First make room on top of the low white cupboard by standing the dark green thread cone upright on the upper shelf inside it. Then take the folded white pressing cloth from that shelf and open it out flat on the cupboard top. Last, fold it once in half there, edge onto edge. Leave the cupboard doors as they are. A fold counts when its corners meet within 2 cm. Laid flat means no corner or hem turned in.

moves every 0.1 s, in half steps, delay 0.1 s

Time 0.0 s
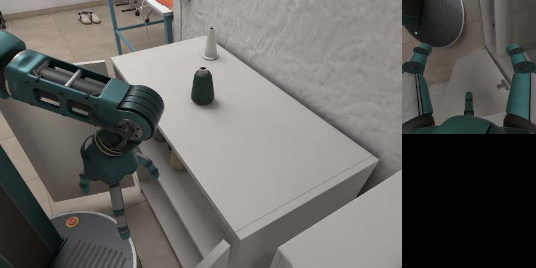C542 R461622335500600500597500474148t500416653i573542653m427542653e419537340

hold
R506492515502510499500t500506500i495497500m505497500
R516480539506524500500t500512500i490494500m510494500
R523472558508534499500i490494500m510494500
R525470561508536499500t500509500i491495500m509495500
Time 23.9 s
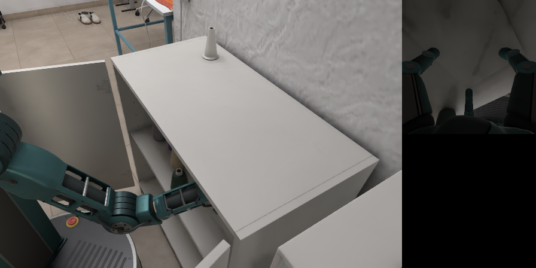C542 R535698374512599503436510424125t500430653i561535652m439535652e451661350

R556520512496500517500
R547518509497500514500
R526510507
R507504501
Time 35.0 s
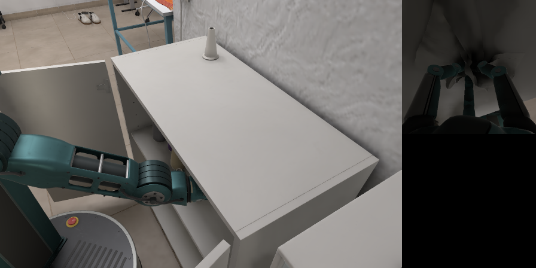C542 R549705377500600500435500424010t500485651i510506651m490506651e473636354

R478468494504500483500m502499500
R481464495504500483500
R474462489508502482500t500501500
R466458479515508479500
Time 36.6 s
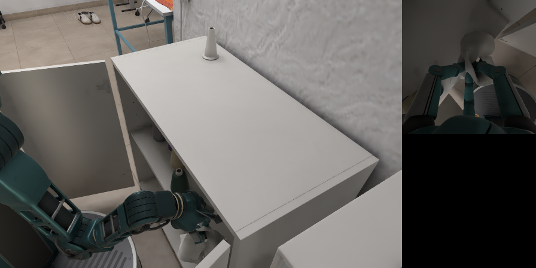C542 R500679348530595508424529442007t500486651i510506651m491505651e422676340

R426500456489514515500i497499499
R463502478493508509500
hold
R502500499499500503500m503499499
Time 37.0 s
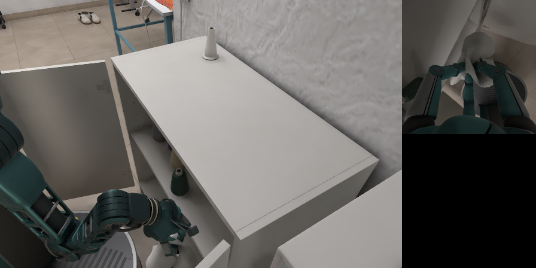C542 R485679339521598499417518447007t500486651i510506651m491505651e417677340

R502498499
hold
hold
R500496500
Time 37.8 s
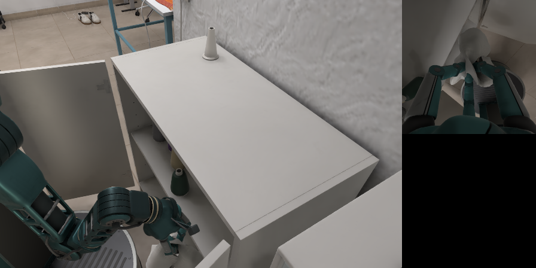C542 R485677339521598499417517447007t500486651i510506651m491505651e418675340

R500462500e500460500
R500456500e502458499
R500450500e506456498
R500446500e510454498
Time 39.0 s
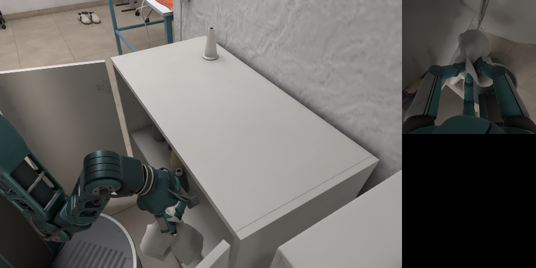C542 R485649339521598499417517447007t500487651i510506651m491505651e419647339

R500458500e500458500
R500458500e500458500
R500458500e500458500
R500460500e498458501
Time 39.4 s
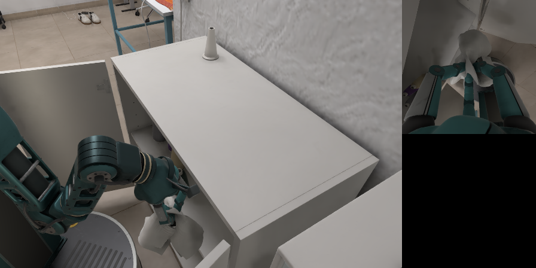C542 R485641339521598499417517447007t500487651i510506651m491505651e419640339

R500460500e498458501
R500460500e498458501
R500456500e502458499
R500454500e502458499
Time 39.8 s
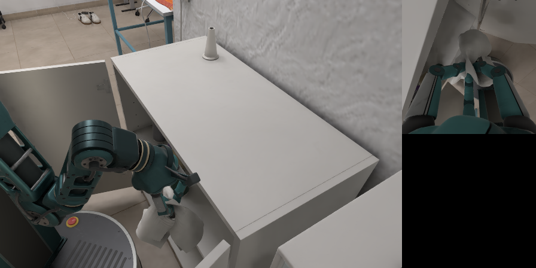C542 R485633339521598499417517447007t500487651i510506651m491505651e419631339

R500456500e500456500
R500460500e498456501
R500460500e498458501
R500456500e502458499
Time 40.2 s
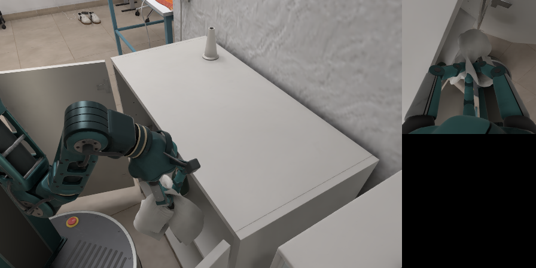C542 R485622339521598499417517447007t500487651i510506651m491505651e419620339

R500456500e502458499
R500458500e500458500
R500460500e498458501
R500458500e498458501
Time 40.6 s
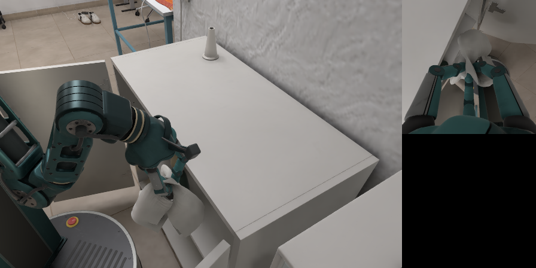C542 R485615339521598499417517447007t500487651i510506651m491505651e419614339

R500456500e500456500
R500456500e500456500
R500456500e500456500
R500456500e502456499
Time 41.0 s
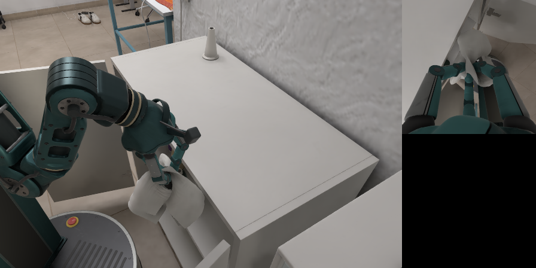C542 R485606339521598499417517447007t500487651i510506651m491505651e419605339

R500458500e500458500
R500458500e500458500
R500458500e500458500
R500458500e500458500
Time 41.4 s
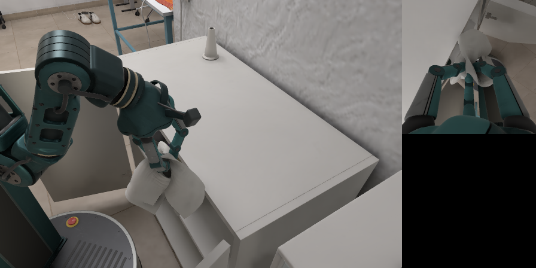C542 R485596339521598499417517447007t500487651i510506651m491505651e419593339

R500460500e498458501
R500458500e500458500
R500458500e500458500
R500460500e496458501
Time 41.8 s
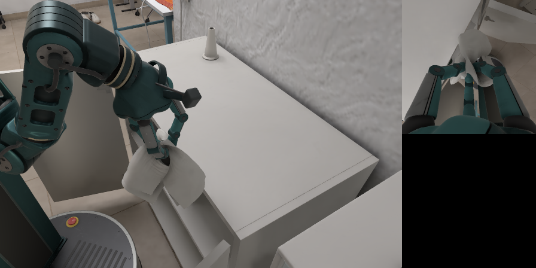C542 R485587339521598499417517447007t500487651i510506651m491505651e419585339

R500468500e488458503
R500476500e488466503
R498484501e494480500
R500488500e500490500
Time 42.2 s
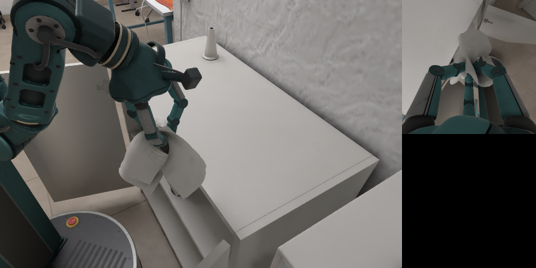C542 R485581339521598499417517447007t500487651i510506651m491505651e417579340

hold
hold
hold
hold
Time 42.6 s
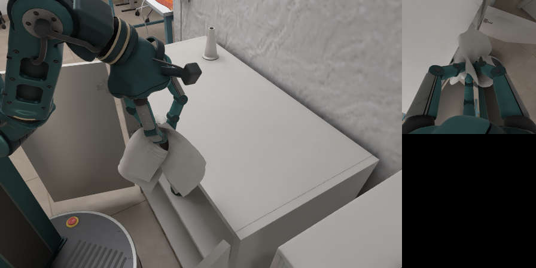C542 R485580339521598499417517447007t500487651i510506651m491505651e417577340

hold
hold
R505506524499484503500
R510512548496468506500
R511516560494462507500
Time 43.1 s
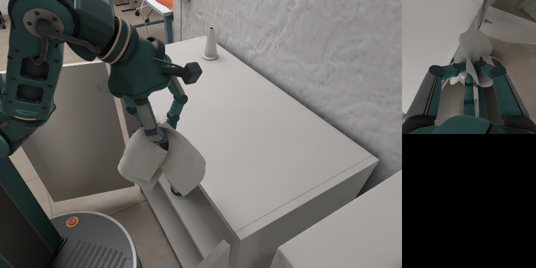C542 R486581342520598499421516441007t500487651i510506651m491505651e419577340

R512516562493462505500
R512514562495460504500
R509512561495460504500
R509514561495462504500
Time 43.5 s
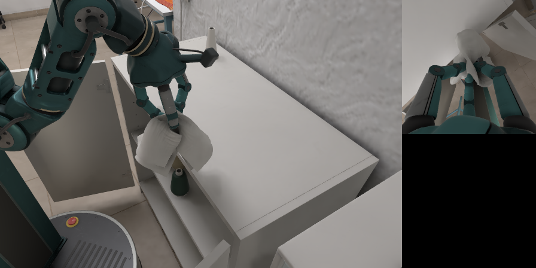C542 R488584353516599500437510423007t500487651i510506651m491505651e422576342

R509514561496462501500
R508512564496460501500
R507512566496460501500
R507512566496462501500
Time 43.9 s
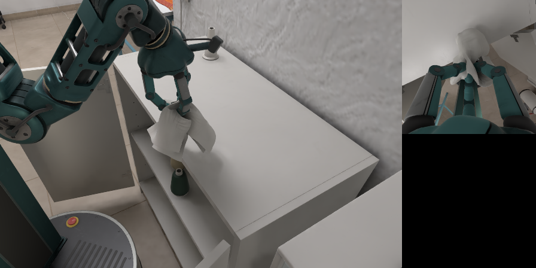C542 R490587366514599500461506408007t500487651i510506651m491505651e426575346

R504512565496462501500
R505510567498460501500
R503510568498460501500
R502510570498460501500
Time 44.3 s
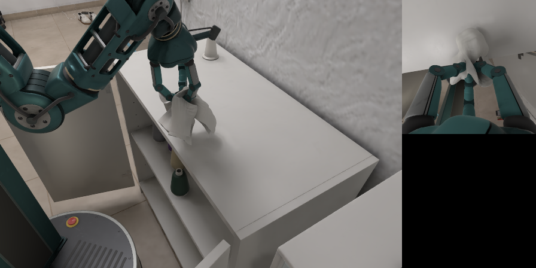C542 R491589382513599501492502400007t500487651i510506651m491505651e432572352

R502510570499462498500
R500508571499462498500
R499508572499460498500
R499508572499460498500
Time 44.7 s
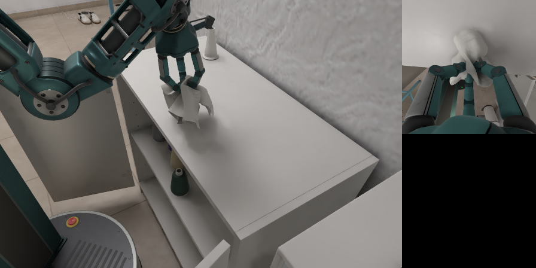C542 R492591395513599503516501401007t500487651i510506651m491505651e435570357

R497506574501460497500
R496504575501462497500
R493504574501462497500
R491504575501460497500
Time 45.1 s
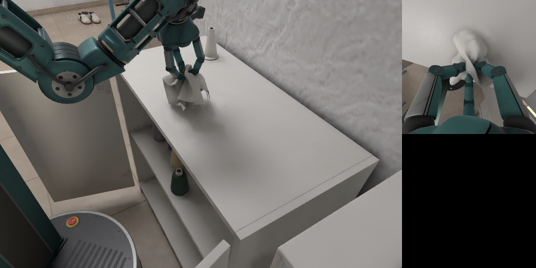C542 R491593413513599506547499412007t500487651i510506651m491505651e441565367

R490502573501460497500
R486502568503460497500
R481508559502464499500
R465526531499474503500
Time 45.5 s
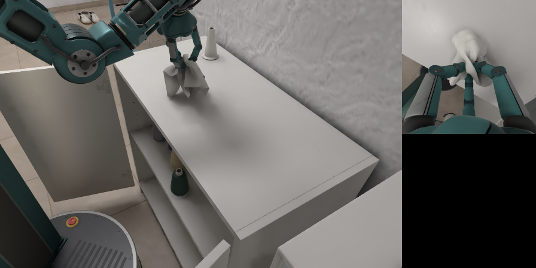C542 R489594428513599511570499429007t500487651i510506651m491505651e444560375

R451544500496486506500
R441558476494496507500
R440560468492500507500
R441556465490500508500
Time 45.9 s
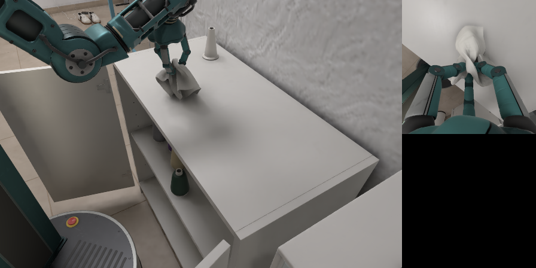C542 R480602429508599509576499435007t500487651i510506651m491505651e439564374

R446550468491500510500
R464544480491500510500
R489538494490500508500
R525522514
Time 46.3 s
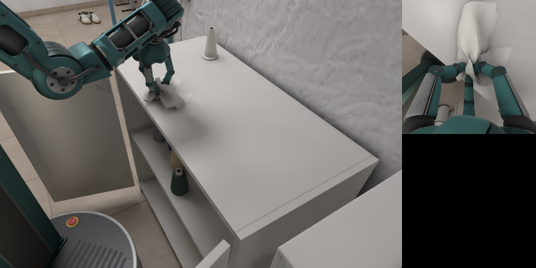C542 R469613422502600503576500435007t500487651i510506651m491505651e431569369

R553510530
R568504542
R571504543
R571502543
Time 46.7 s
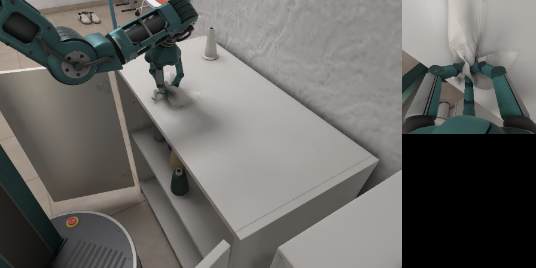C542 R478616427500600500576500436007t500487651i510506651m491505651e440562375

R567502538
R541502522
R514502507
hold
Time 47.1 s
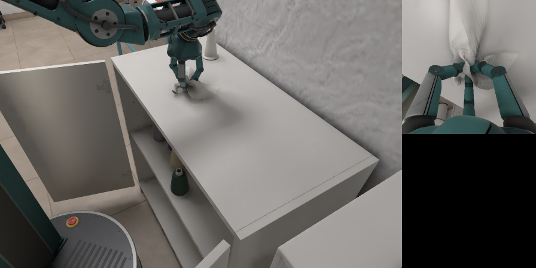C542 R491616435500600500576500435007t500487651i510506651m491505651e452548384

hold
hold
hold
R500500500
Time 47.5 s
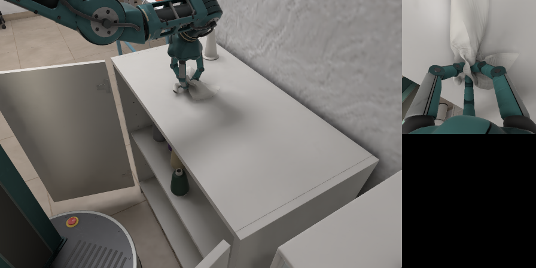C542 R491616435500600500576500435007t500487651i510506651m491505651e452548384

R500492500e502488499
R499476498e502472499
R500460500e502458499
R500448500e499456498
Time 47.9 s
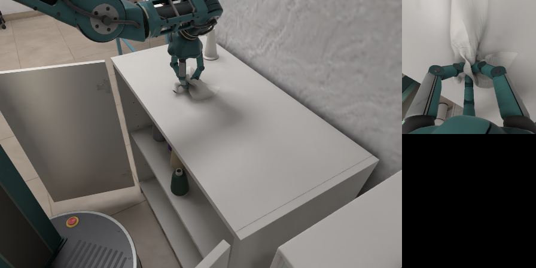C542 R491614435500600500576500436006t500487651i510506651m491505651e452546384

R500442500e499458498
R500448500e499458498
R499456498e500458500
R499456498e500456500
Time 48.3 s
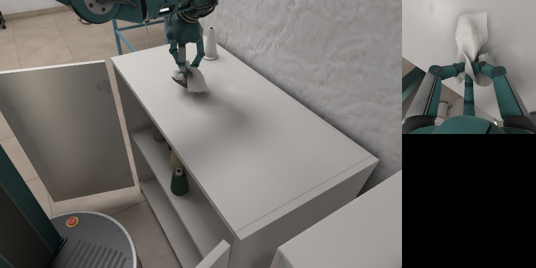C542 R491603435500600500576500436006t500487651i510506651m491505651e452537384

R500456500e500454500
R500456500e503454501
R500456500e501454502
R500458500e500454500
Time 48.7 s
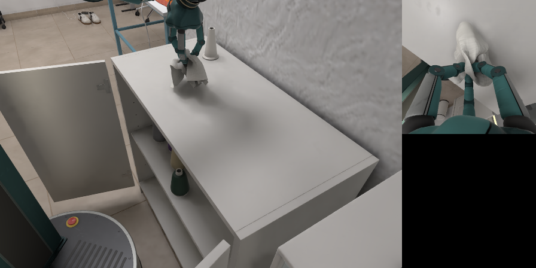C542 R491594435500600500576500435006t500487651i510506651m491505651e452527384

R500468500e503452501
R500482500e503468501
hold
hold
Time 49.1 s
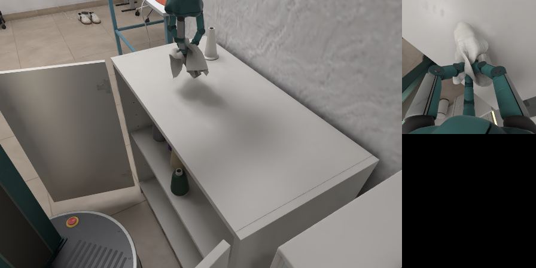C542 R491587435500600500576500435006t500487651i510506651m491505651e452518384

hold
hold
hold
R471500486
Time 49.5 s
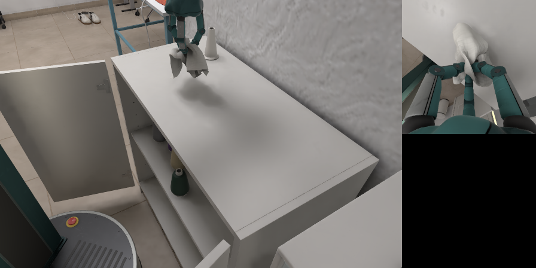C542 R491587435500600500576500435006t500487651i510506651m491505651e452518384

R442500469
R423500458
R418496455
R414498452
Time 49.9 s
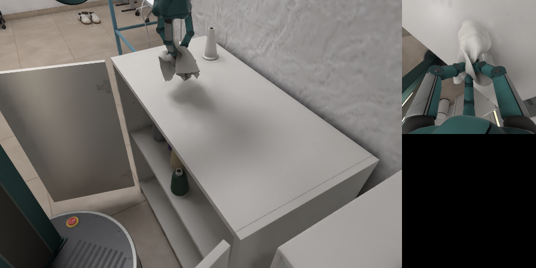C542 R479587429500600500576500436006t500487651i510506651m491505651e439534375

R415500454
R437500467
R472500483499500503500
hold
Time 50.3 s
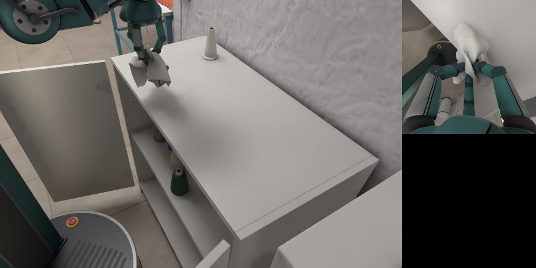C542 R465587421501600500576500436006t500487651i510506651m491505651e428541368

R503500501
hold
hold
hold
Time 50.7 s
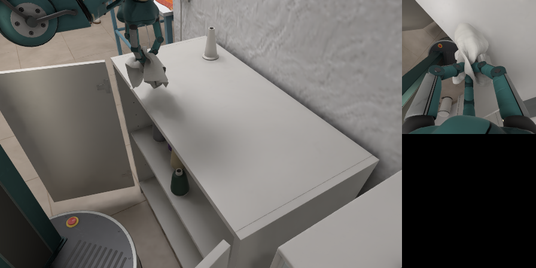C542 R464587421499600500576500435006t500487651i510506651m491505651e428541368

hold
hold
hold
hold
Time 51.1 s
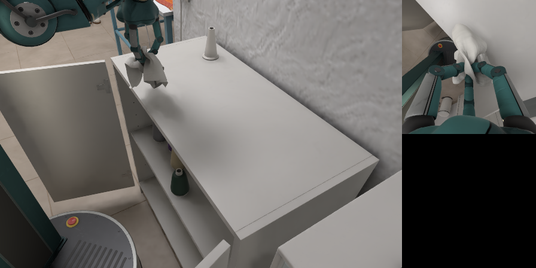C542 R464587421500600500576500435006t500487651i510506651m491505651e428541368

R502500495500516500500
R506500489500530500500
R507500484500538500500
R507498484502540499500
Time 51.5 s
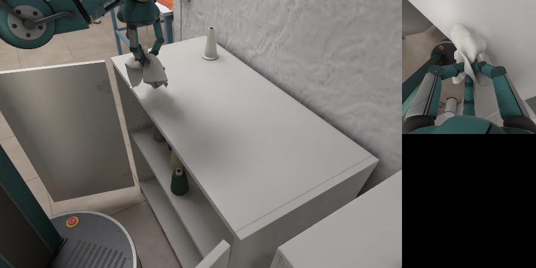C542 R465587420499600500569500428006t500487651i510506651m491505651e427542366

R505500485500540500500
R507500486499538498500
R507500486499538498500
R507500486500538500500
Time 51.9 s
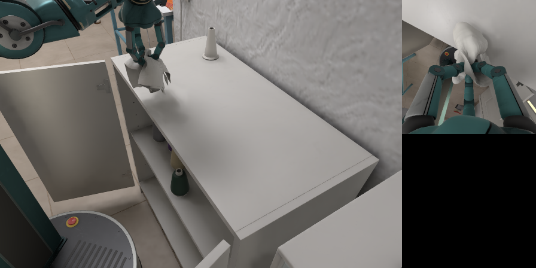C542 R466587417500600500546500411006t500487651i510506651m491505651e423544362

R505500485500538500500
R507500484500538500500
R507500484499538498500
R507500486499538498500
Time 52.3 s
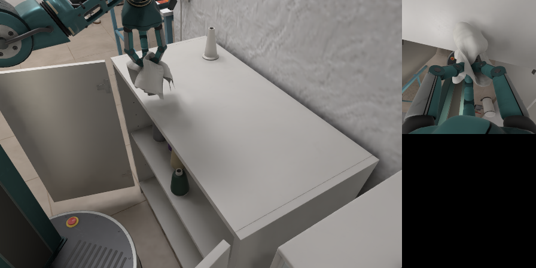C542 R468587413500600500517500401006t500487651i510506651m491505651e419546358

R506500487500538500500
R506500487502538499500
R507500484499538498500t500501500
R507500484499538498500
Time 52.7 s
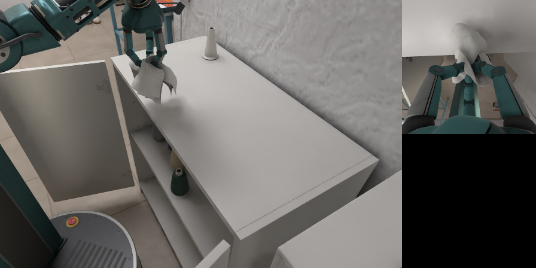C542 R469587410500600501489501401006t500487651i510506651m491505651e415548355

R506500487500538500500
R506500487500538500500
R507498486500538500500
R506500487500536500500
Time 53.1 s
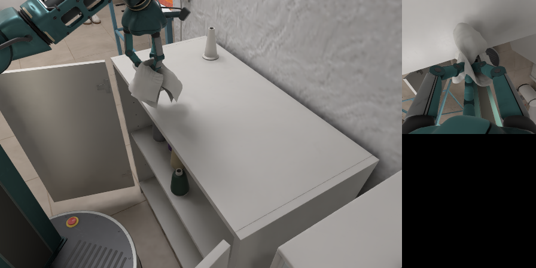C542 R470587408500600500465500406006t500487651i510506651m491505651e413548354

R503500492499522498500
R501500497499508498500
hold
R500500500
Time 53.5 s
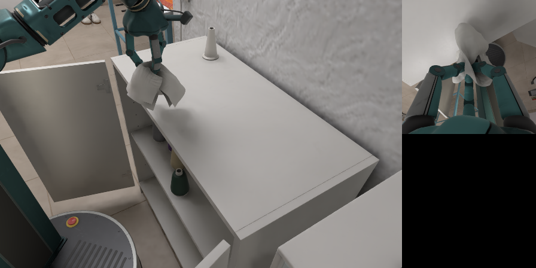C542 R471587406501600500450501414006t500487651i510506651m491505651e411549353

hold
hold
Re503506503
R500498500e506512504
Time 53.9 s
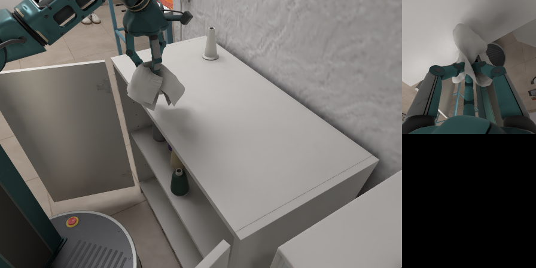C542 R471587406501600500450500413006t500487651i510506651m491505651e411549353

Re507518506
Re509522505
Re509526507
Re512530508
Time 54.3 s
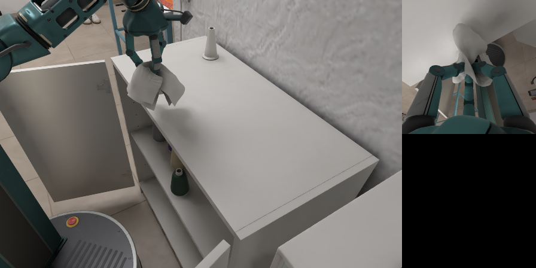C542 R471587406501600500450501413006t500487651i510506651m491505651e413554354

Re515534511
Re516538513
Re519538514
R500498500e519538516
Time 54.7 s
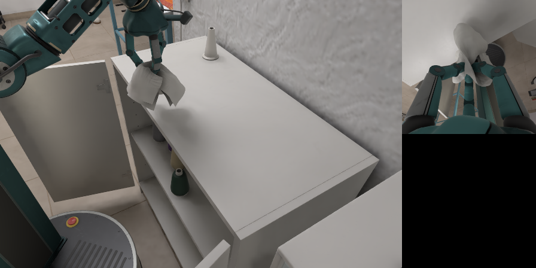C542 R471587406501600500450501413006t500487651i510506651m491505651e416561356

Re521538515
Re522536517
Re522534517
Re525532518
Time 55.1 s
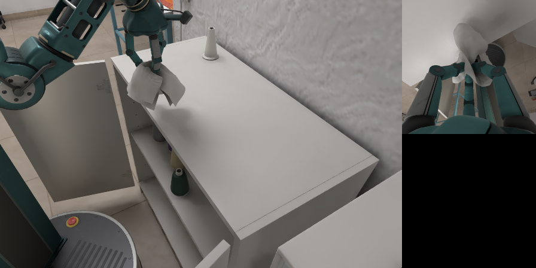C542 R471587406501600500450501413006t500487651i510506651m491505651e419567358

R500500500499500503500e524532516
Re522528517
Re519524514
R500502500e515520511
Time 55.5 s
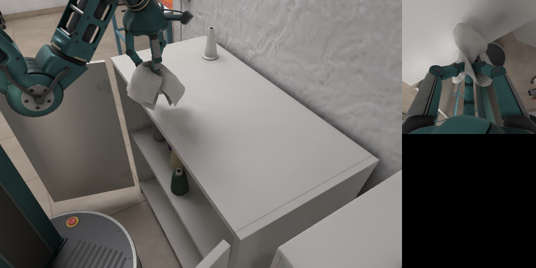C542 R471586406500600500450500413006t500487651i510506651m491505651e423574362

Re512516508
Re509512505
hold
hold
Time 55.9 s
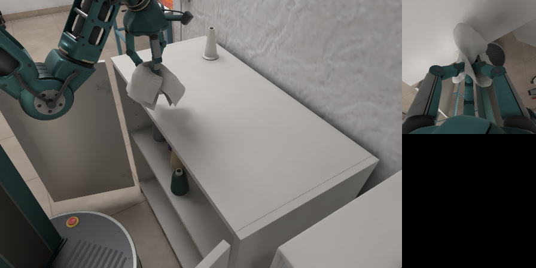C542 R471587406500600500450500413006t500487651i510506651m491505651e426577364

hold
hold
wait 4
R497536497
R489570494501502497500
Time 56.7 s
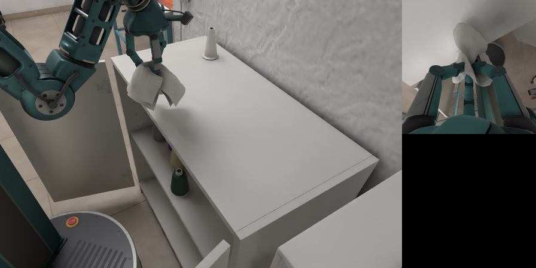C542 R471587406500600500450500413006t500487651i510506651m491505651e426577364

R473578487
R464562484
R461556483500500500500
R465558484
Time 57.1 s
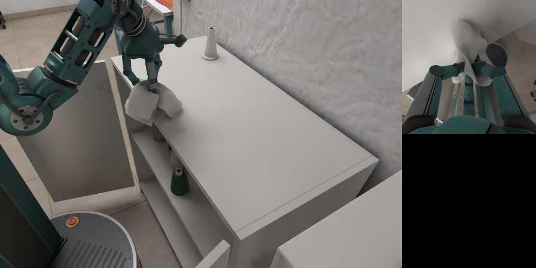C542 R465602404501600500449501414006t500487651i510506651m491505651e412582354

R470562484
R473560487
R484538493
R495514498
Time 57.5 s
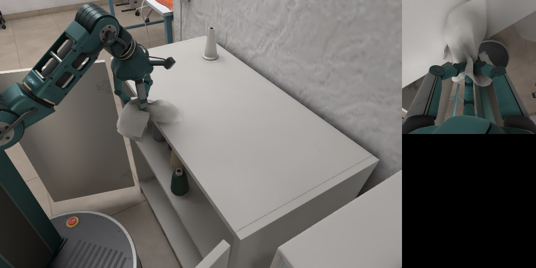C542 R459614401500600500449500414006t500487651i510506651m491505651e403584347

R500502500
hold
hold
hold
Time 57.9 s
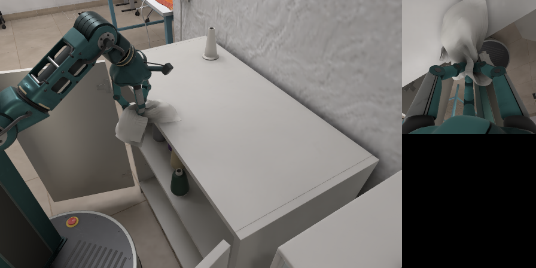C542 R459615401501600500449500414006t500487651i510506651m491505651e403584347

hold
hold
hold
R517490495
R532482489
